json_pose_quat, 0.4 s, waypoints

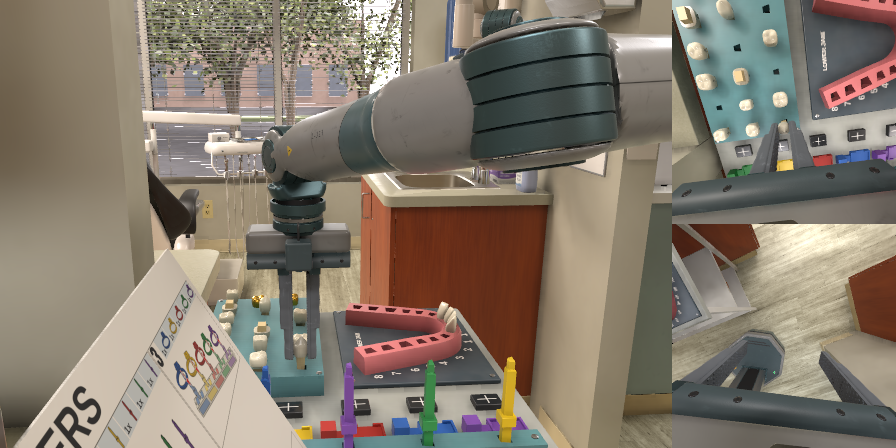R 477 -212 228, 0 0 -100, 0 -100 0, 128. L 592 450 31, 0 0 -100, -87 -50 0, 18. Base. Camera 246 1055 374, 42 -87 -24, -90 -44 0
{"right": {"position": [0.477, -0.212, 0.228], "rotation": [0.000, 1.000, 0.000, -0.001], "gripper": 0.128}, "left": {"position": [0.592, 0.450, 0.031], "rotation": [0.001, 0.865, -0.502, 0.002], "gripper": 0.018}, "base": [0.000, 0.000, 0.000]}

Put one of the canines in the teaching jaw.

{"right": {"position": [0.476, -0.213, 0.228], "rotation": [0.000, 1.000, 0.000, 0.000]}, "left": {"position": [0.574, 0.429, 0.074], "rotation": [0.002, 0.816, -0.578, 0.002], "gripper": 0.017}}
